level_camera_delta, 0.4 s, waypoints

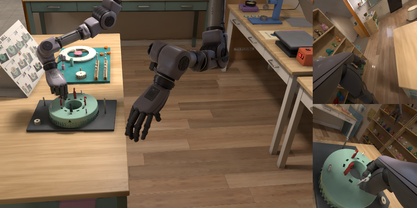R -417 856 1347, 2 100 -4, 59 -5 -80, 0, tips 15 38 124, 21 56 126, 5 45 63, -12 43 56, -28 41 51. L -19 620 823, 0 100 0, 72 0 69, 96, tips 15 12 123, 26 -105 124, 5 -106 125, -16 -106 122, -40 -102 103. Base. Camera 947, 2 55 84, 100 -3 0

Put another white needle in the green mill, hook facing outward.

R500500500500500500508t501493500i501506500m500499507r500498506l501498505 B500500500
